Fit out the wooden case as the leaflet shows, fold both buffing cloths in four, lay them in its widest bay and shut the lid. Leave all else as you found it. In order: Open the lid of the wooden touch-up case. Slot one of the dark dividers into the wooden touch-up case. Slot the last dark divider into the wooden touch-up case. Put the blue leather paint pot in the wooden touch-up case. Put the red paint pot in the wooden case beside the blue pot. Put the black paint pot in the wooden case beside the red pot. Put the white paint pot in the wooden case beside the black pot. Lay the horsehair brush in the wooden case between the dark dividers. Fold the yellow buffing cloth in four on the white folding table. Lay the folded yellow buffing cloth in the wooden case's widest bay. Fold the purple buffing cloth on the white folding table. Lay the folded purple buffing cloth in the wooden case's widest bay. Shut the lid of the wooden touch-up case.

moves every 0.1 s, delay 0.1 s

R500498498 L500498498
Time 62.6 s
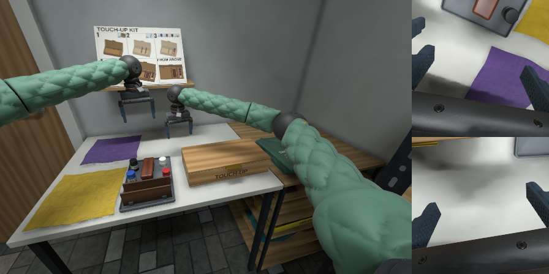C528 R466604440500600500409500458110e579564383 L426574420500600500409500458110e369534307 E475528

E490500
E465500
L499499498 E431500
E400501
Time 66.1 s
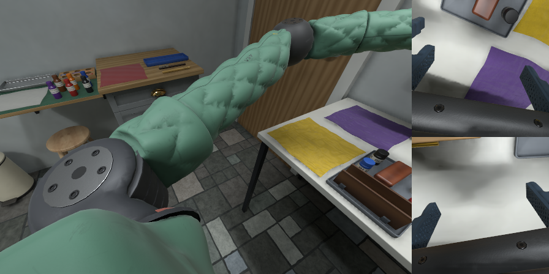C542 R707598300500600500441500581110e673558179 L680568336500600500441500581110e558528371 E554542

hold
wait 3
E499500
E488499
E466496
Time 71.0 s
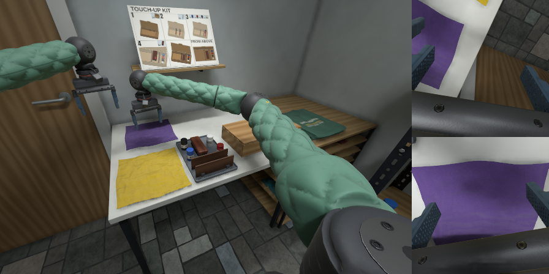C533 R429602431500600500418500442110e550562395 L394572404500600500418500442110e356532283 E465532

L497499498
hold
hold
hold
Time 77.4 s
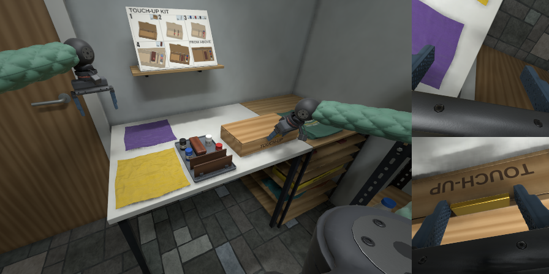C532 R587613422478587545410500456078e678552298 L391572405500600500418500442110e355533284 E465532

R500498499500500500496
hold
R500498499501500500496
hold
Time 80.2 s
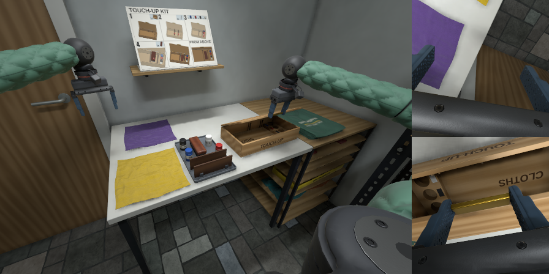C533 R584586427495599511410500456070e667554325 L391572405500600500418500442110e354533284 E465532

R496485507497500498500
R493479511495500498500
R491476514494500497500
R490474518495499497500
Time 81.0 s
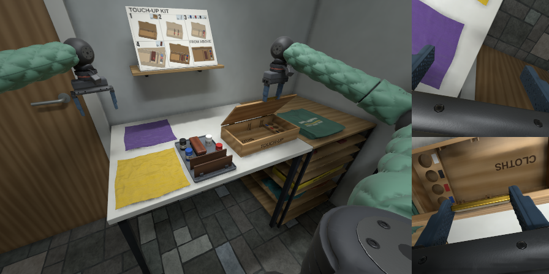C533 R578571440500600500410500456070e653556345 L392572405500600500418500442110e355533284 E465532

R486480526
R485482527
R485484527
R485487527
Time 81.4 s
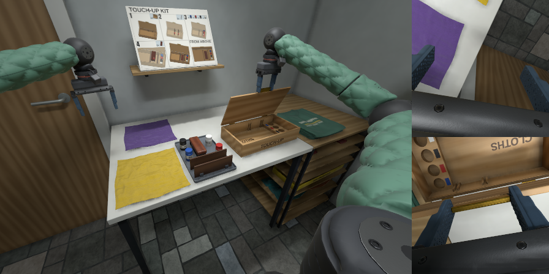C533 R572564452500600500410500456070e643556356 L392572405500600500418500442110e355533283 E465532

R485489528
R485491527e468496526
R486494525 L500499498
R487495524
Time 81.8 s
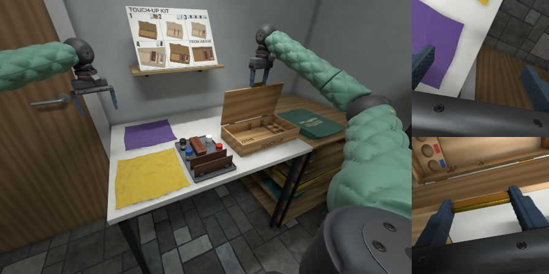C533 R566561464500600500410500456070e632556366 L392573404500600500418500442110e355533283 E465532

R488497521
R489498518
R491499515
R493499510
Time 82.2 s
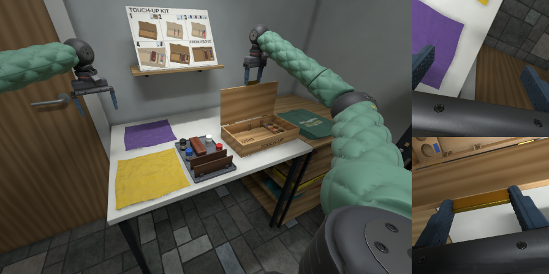C533 R561561474500600500410500456070e621555373 L392573404500600500418500442110e355533283 E465532

R496498506
R498498503
hold
hold
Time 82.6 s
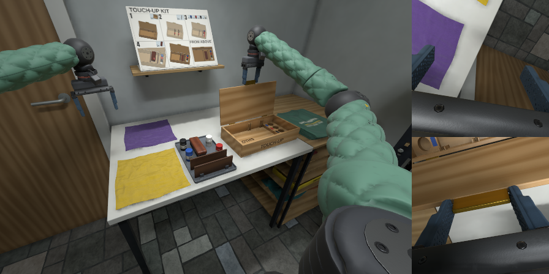C533 R560562477500600500410500456070e619555375 L392573404500600500418500442110e355533283 E465532

hold
R499497499
R498497500
R497498502
R500498498
R500497496
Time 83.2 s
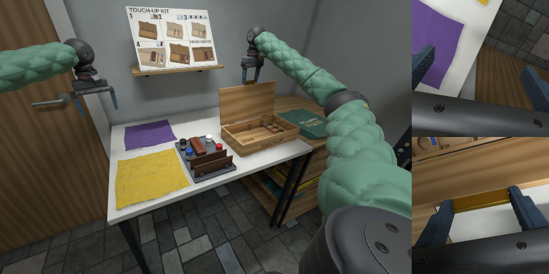C533 R560562477500600500410500456070e619555375 L392573404500600500418500442110e355533283 E465532

hold
hold
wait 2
R499497498500500500518
R500496497
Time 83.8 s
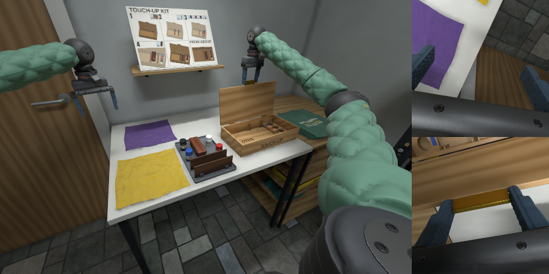C533 R560562477500600500410500456070e619555375 L392573404500600500418500442110e355533283 E465532

R502490494
R505485488
R509488477499500500495
R513494467e521501485
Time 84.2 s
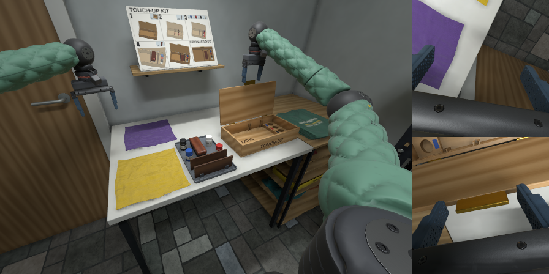C533 R562558472500600500410500456088e622554373 L392573404500600500418500442110e355533283 E465532

R516499462500500500500e528501480
R516501461500500500496
R513504462
R512508462500500500496
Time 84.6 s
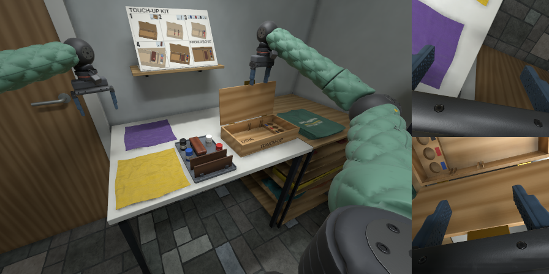C533 R568559456500600500410500456079e636555362 L392573404500600500418500442110e354533283 E465532

R511511463
R510513463499500500496
R510515464 L500498498
R510515465500500500496
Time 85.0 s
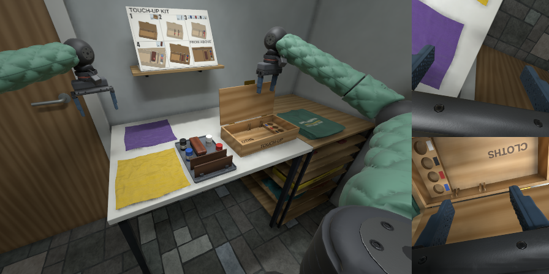C533 R573565441501600500410501456071e649556351 L392573404500600500418500442110e354533283 E465532

R509516464
R509515464499500501496
R508514468499500501500
R507511472500500500496
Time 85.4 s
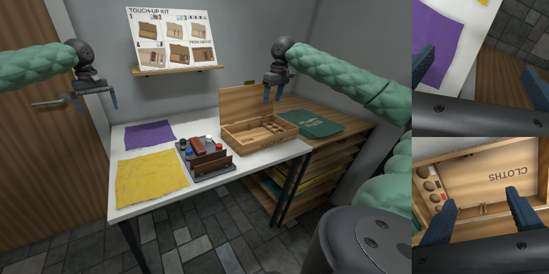C533 R577573427500600500410500456063e659555338 L392573405500600500418500442110e354533284 E465532

R505508479
R504506485499500500496
R502502492
R501499496
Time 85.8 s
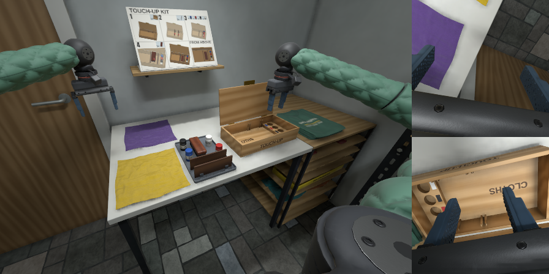C533 R579576421500600499410500456055e662554332 L392573405500600500418500442110e354533284 E465532

hold
hold
hold
R494499495501496500500
R487501491501492500497
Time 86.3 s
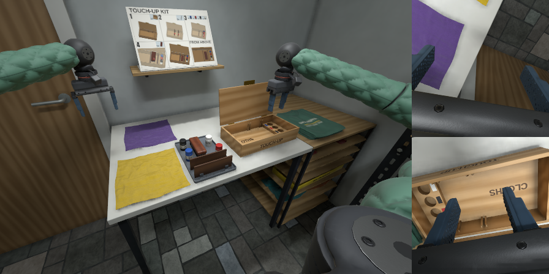C533 R578576420500600500411500454055e662554332 L392573405500600500418500442110e354533284 E465532

R481504487500487500500
R477505484500484500500
R475505483500483500500
R475505483500484500497
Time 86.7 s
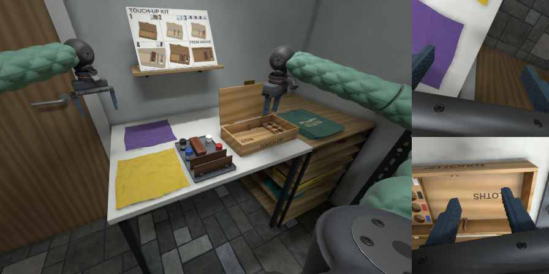C533 R569579415501600500423501436052e661554334 L392573405500600500418500442110e355533284 E465532

R476505483500484501500
R475505482500483501500
R475505483500483500500
R475505483500483500497
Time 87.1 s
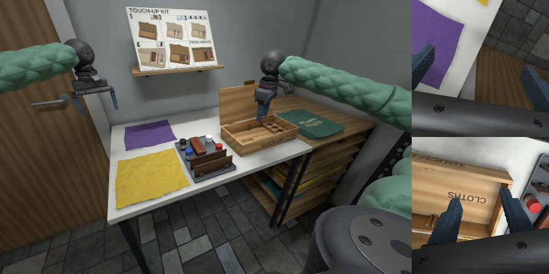C533 R558582408500600500442501419049e659555337 L392573405500600500418500442110e355533284 E465532

R476504484500484500500
R475505483500484500500
R475505483500483500500
R476505483500483500497
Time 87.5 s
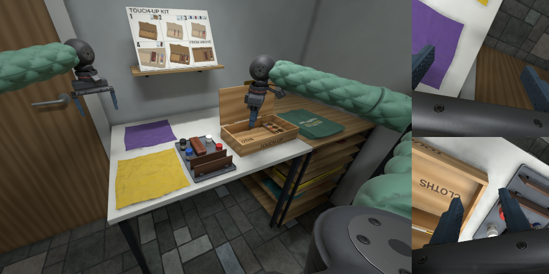C533 R549584402501600500460501408046e657555341 L392573405500600500418500442110e355533284 E465532

R475505482500483500500
R476505483500484501500
R477505484500484501500
R477505485500483500497
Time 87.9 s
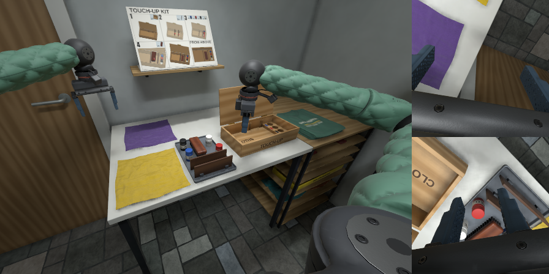C533 R538588394500600501487501401043e652557347 L392573405500600500418500442110e355533284 E465532

R478506485500483500500
R478507486500484500500e486502516 Le506504507
R478508486500485500500
R476510484500485500496
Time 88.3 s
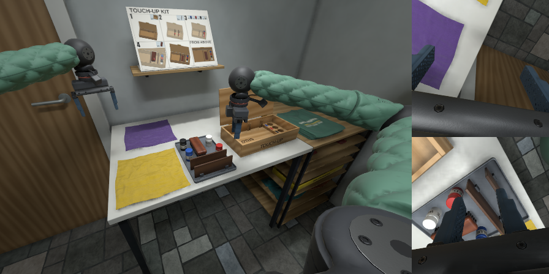C533 R528592389500600501512501401040e647558353 L392573405500600500418500442110e355533284 E465532

R472518482500485500500
R467523481500486500500
R469525482500487500500
R474523486500489500497
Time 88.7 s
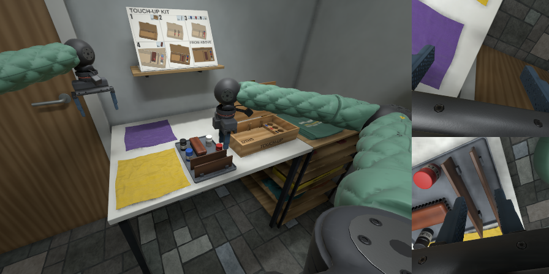C533 R517600382500600500530500405036e641560359 L392573405500600500418500442110e355533284 E465532

R481518489500491501500
R488511492500494501500
R494505494
hold
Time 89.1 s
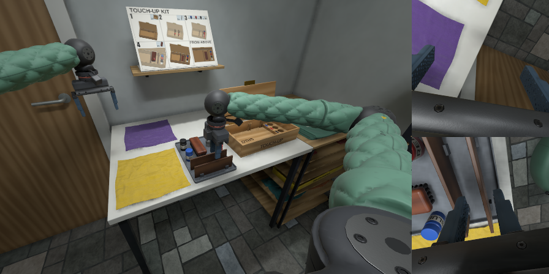C533 R509608378500600500542500409033e634564365 L392573405500600500418500442110e355533284 E465532

R499498499
hold
hold
hold
R501504499501500500497
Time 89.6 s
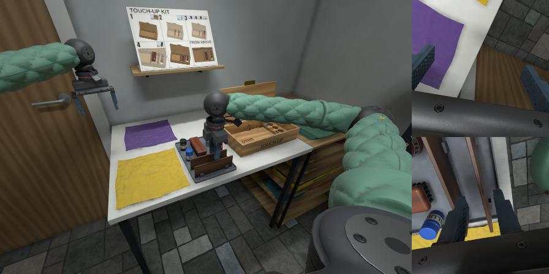C533 R509608378500600500541500409033e634564365 L392573405500600500418500442110e355533284 E465532

R501511499501500500494
R501517499
R500520498500500499495
R500520498e496503503
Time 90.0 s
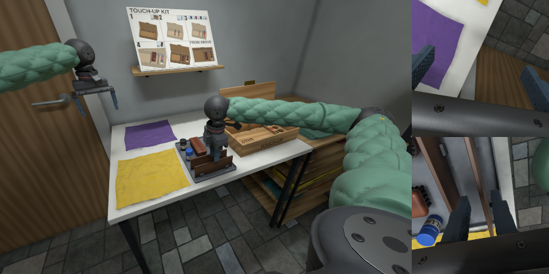C533 R510614378500600501541501409023e635566364 L392573405500600500418500442110e355533284 E465532

R500517499
R500512499
R500508498
R500503499
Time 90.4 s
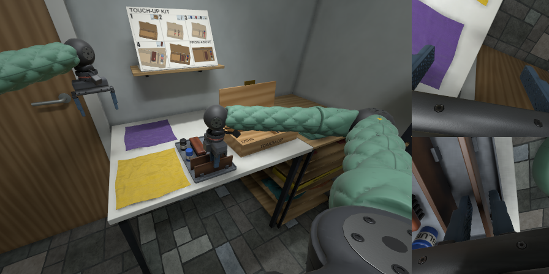C533 R510621378500600501541500409023e635566364 L392573405500600500418500442110e355533284 E465532

hold
R500498499
R500498499500500500477
hold
hold
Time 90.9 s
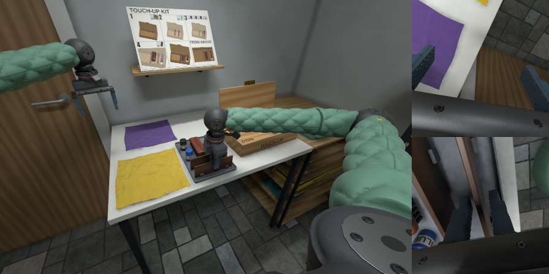C533 R510622378500600501542500409023e635566364 L392573405500600500418500442110e355533284 E465532

hold
hold
hold
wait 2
R500488498
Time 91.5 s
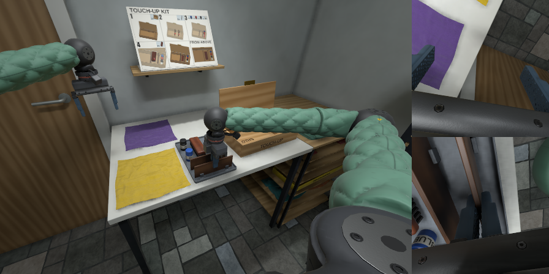C533 R510622378500600501542500409006e635566364 L392573405500600500418500442110e355533284 E465532

R500476498
R500465499
R500458500
R505458504500502500500
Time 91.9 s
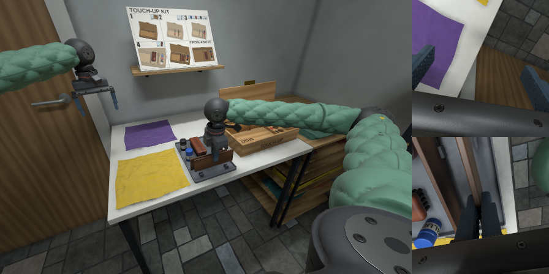C533 R510609379500600501541501409006e634564364 L392573405500600500418500442110e355533284 E465532

R511462510500505500500
R517473518500509500500
R521485523500514500500
R526492527500517500500
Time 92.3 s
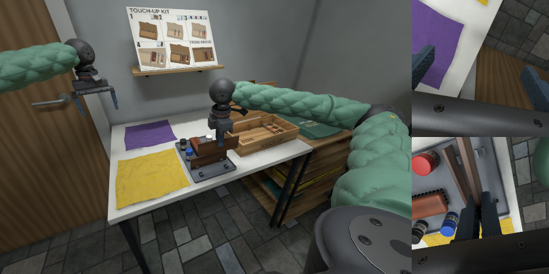C533 R517598386500600500529500404006e639561361 L392573405500600500418500442110e355533284 E465532

R528494529500517500500
R527495529500516500500
R527495530500516500500
R528495530500517500500
